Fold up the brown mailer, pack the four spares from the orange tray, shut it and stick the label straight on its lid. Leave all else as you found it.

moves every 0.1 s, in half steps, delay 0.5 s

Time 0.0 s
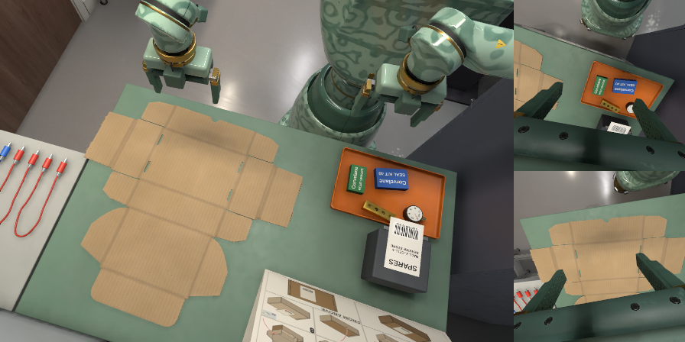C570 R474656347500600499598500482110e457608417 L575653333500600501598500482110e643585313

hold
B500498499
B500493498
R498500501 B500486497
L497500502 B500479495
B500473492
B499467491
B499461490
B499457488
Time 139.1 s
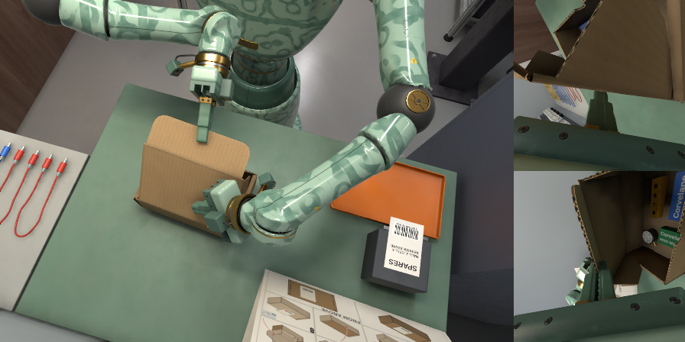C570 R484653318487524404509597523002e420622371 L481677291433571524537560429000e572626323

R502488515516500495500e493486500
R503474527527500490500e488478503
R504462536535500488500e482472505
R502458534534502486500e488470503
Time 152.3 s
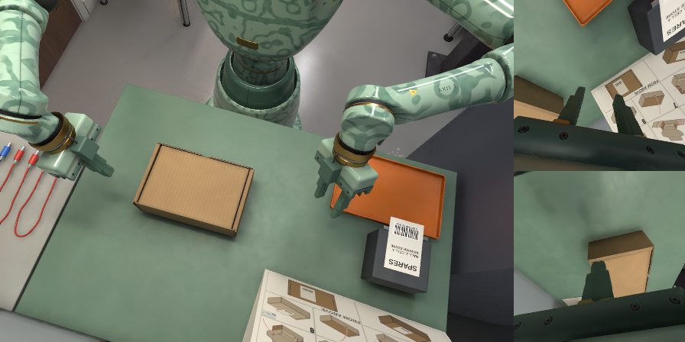C570 R436668307532594487528504596000e403628385 L552667289493586449537455419045e621606342

L570502510471512480500
L569504511471510480500
L570506513470510479500
L568512514470512479500
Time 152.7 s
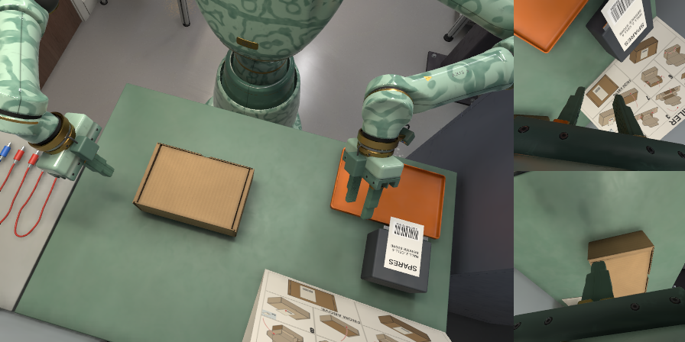C570 R436668307532594487528504596000e403628385 L566666289499575434524436427045e631609352

L565522513471512480500
L561536514472510482500
L553544514476508484500
L532532510486506490500
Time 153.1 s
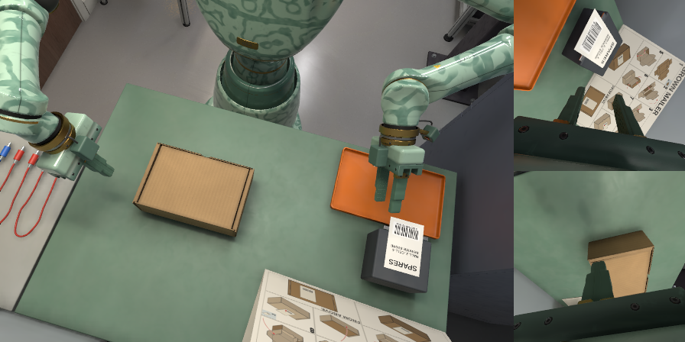C570 R436668307532594487528504596000e403628385 L581667291503559420507420441045e640613367

hold
hold
L500498500
L502502499
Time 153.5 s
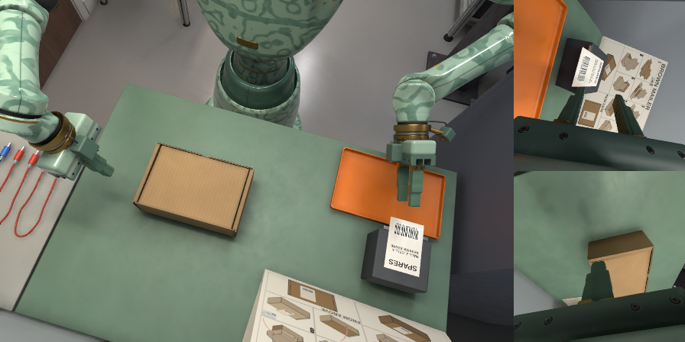C570 R436668307532594487528504596000e403628385 L594674294503542409491410458045e644613377

L507518489
L511534476
L511538465
L508532460
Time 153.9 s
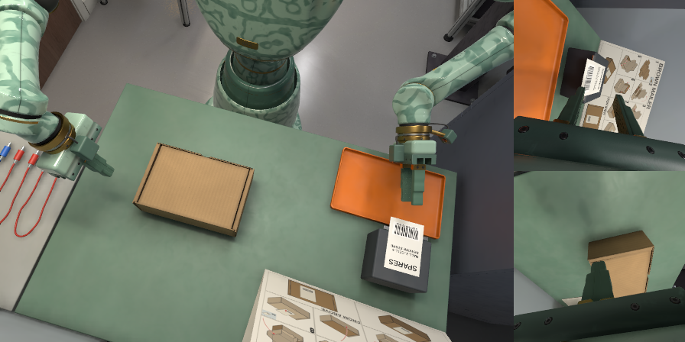C570 R436668307532594487528504596000e403628385 L595676295503541409489409459045e644613378

L505520466
L501512476
L501506487
hold
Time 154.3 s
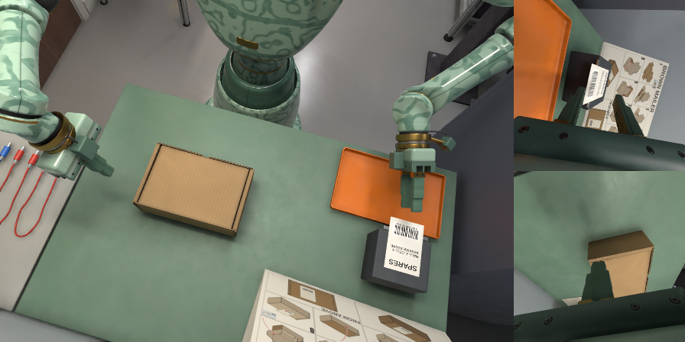C570 R436668307532594487528504596000e403628385 L597682290503540409489409460045e642614373

L500498500
L500498500500500500460
L500498500500500500460
L501498502500500500473
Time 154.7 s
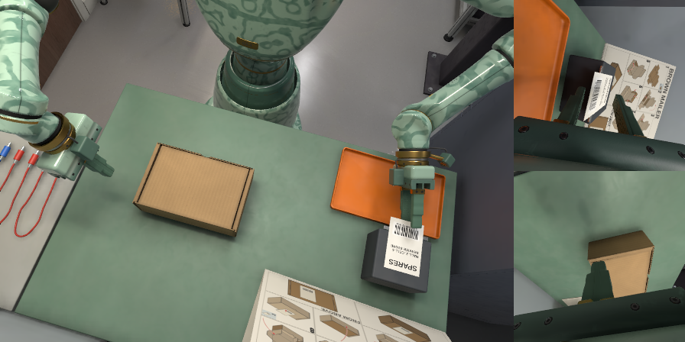C570 R436668307532594487528504596000e403628385 L598685284503540409489409460045e640615367

hold
L499500503
hold
hold
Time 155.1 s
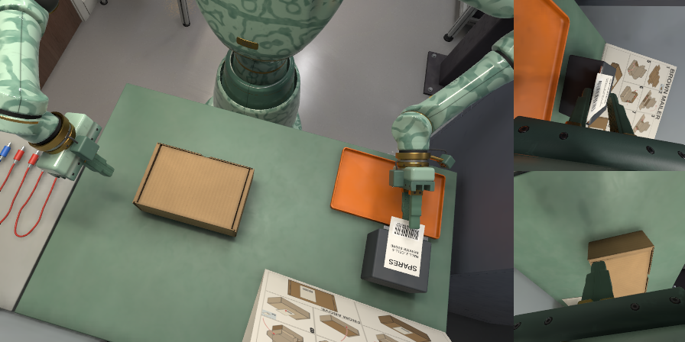C570 R436668307532594487528504596000e403628385 L598685284503541409489409459001e640615367

L497458511
L490418518
L467406516
L440424502
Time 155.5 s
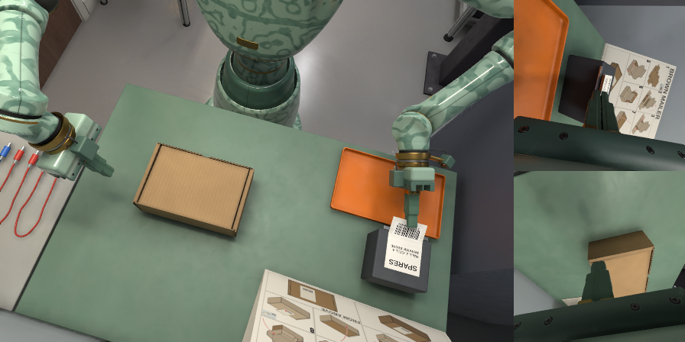C570 R436668307532594487528504596000e403628385 L598685284503540409489409460000e640615367

L414456495
L400482499
L394492505
L394496508
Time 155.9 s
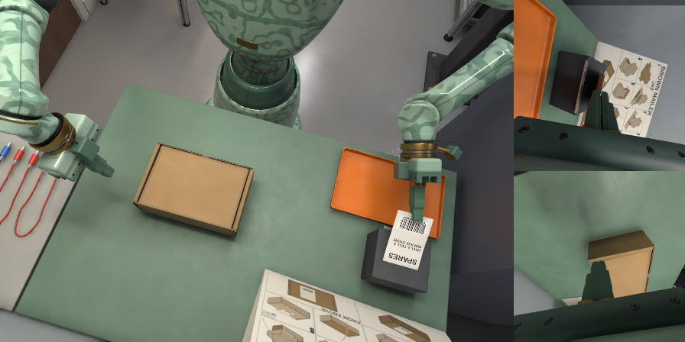C570 R436668308532594487528504596000e403628385 L595672287503541409489409459000e643613374

L395498509e425514403
L395500514e419514409
L397498520
L399500523
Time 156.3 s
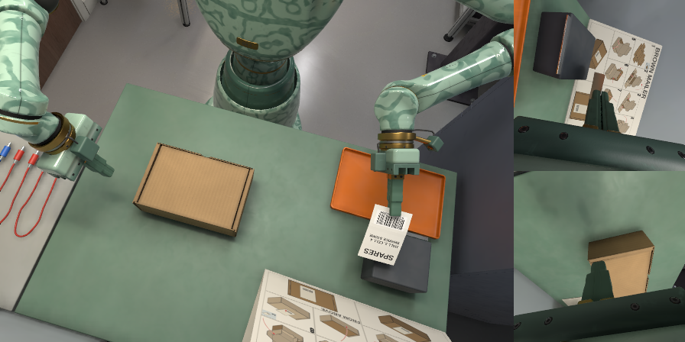C570 R436668307532594487528504596000e403628385 L575666286503541409489409459000e636615359

L399498523
L397498524e396536447
L397498527e393536458
L400498530e395542472
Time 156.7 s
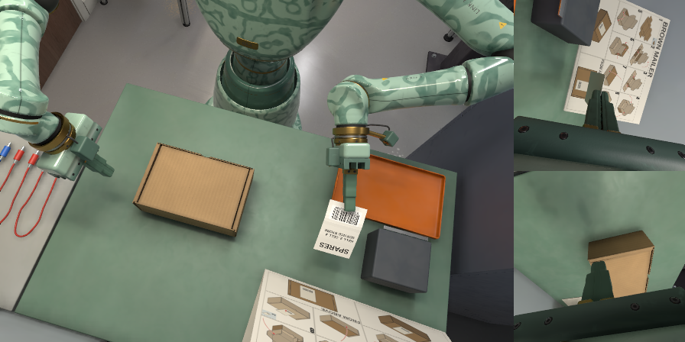C570 R436668307532594487528504596000e403628385 L552666289503541409489409459000e618619340

L401500534e395550483
L403502537e397556494
L402502540e397558506
L403500542e397558517
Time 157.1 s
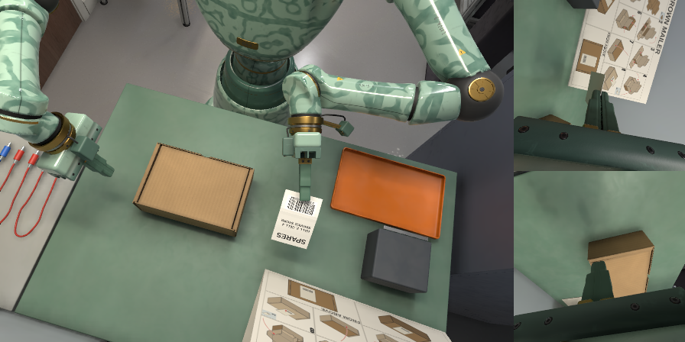C570 R436668307532594487528504596000e403628385 L530666294503540409489409460000e597627329

L403500542e398554526
L404500539e405566544
L409500539e411566554
L416502536e417546552
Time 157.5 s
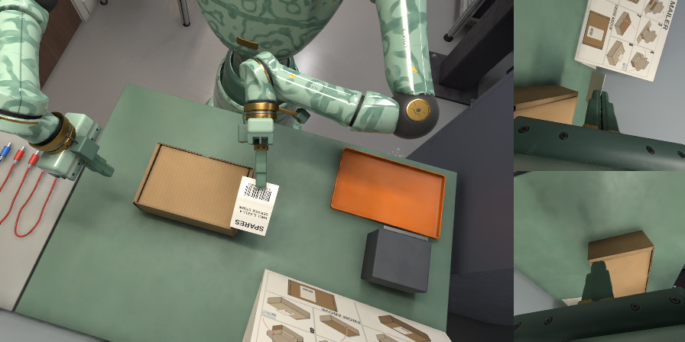C570 R436668307532594487528504596000e403628385 L508667302503541409489409459000e574639327

L426500532e430526542
L439500527e443514533
L465500515
hold
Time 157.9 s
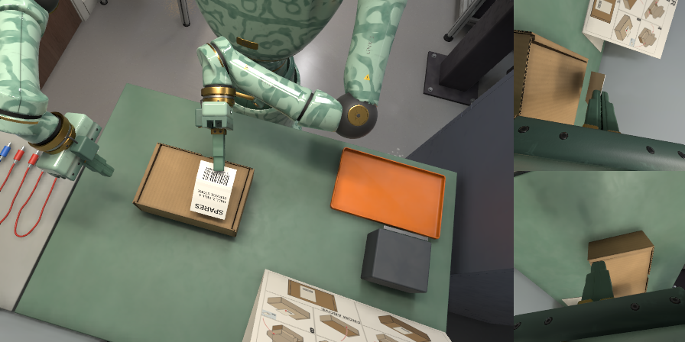C570 R436668307532594487528504596000e403628385 L487667310503541409489409459000e553652336

hold
L503498501
hold
hold
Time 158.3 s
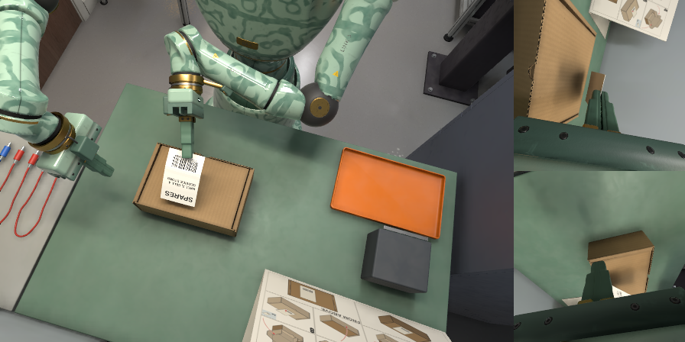C570 R435668307532594487528504596000e403628385 L474668315503541409489409459000e540657344

R539502490 L505514497
R577504480 L508530497e513510501
R596506475 L508538502498500501500
R594506476 L506538510497500502500
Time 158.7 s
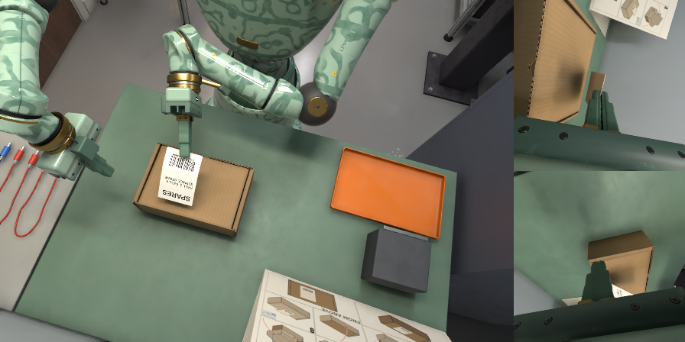C570 R436668307532594487528504596000e403628385 L475667316503540409489409460000e541656343

R590504479 L504536514494500502500
R588508478 L503538512492500503500
R577526480 L504538510492500503500
R563544484 L504536510492500503500
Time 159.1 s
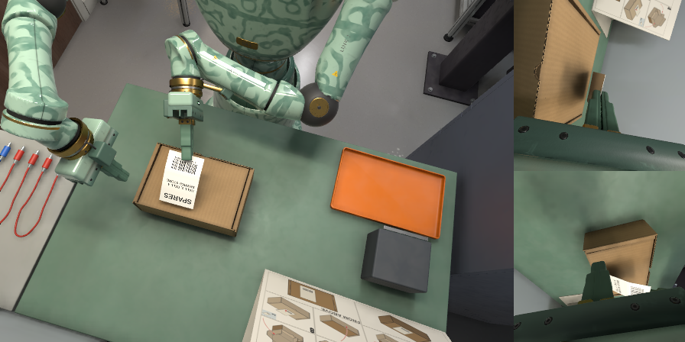C570 R449669304532594488528503596000e409629379 L476673315503540408489409460000e542658344

R535554492 L503522508
R511554498
R499538503
R498520501
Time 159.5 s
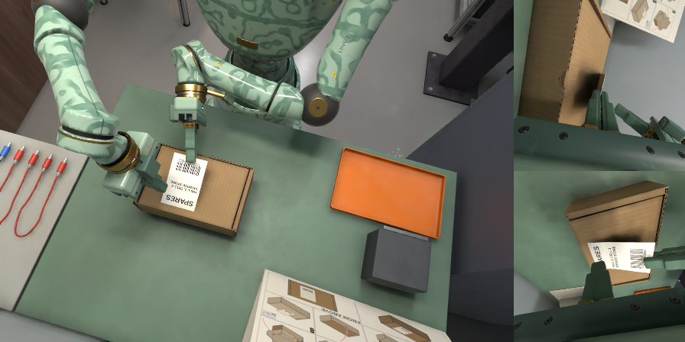C570 R467672299531594488528503596000e421630372 L476681318502535406490407465000e543660345

R498512501
R498510501
hold
hold
